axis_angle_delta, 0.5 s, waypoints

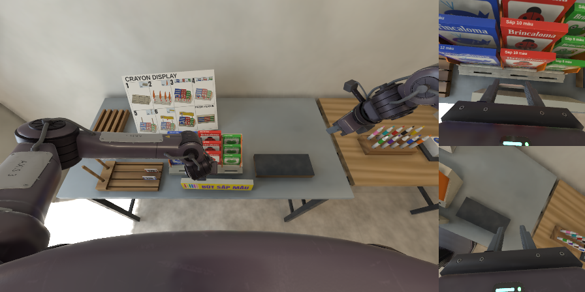R 511 -399 290, 38 0 -92, 52 -83 22, 34. L 441 62 106, 40 1 -92, 0 -100 -1, 54. Base. Head 0 57. Camera 125 -2 774, 54 0 -84, 0 -100 0

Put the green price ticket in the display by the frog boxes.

right position: 0.0 0.0 0.0
left position: 0.8 -10.8 -0.6; rotation: -0.86 0.45 -0.24 0.2; gripper: 4.9
base: 0.0 0.0 0.0
